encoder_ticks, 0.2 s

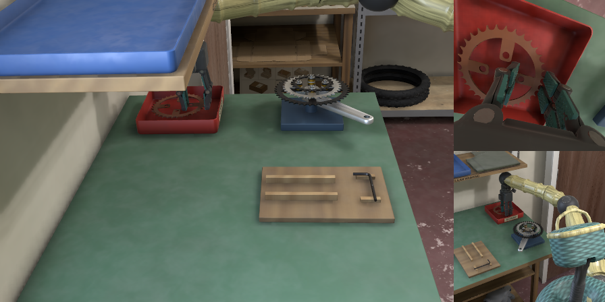R joints 111 38 58 48 -65 -89 -71, 953 -504 46, -4 1 -100, -97 24 4, 46. Torso joints 453. Camera 1052 818 667, -11 -86 -51, -99 16 -6
3309,2477,2706,2596,1314,1032,1242,46,453

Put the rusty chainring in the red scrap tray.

3303,2484,2702,2610,1315,1053,1247,39,453
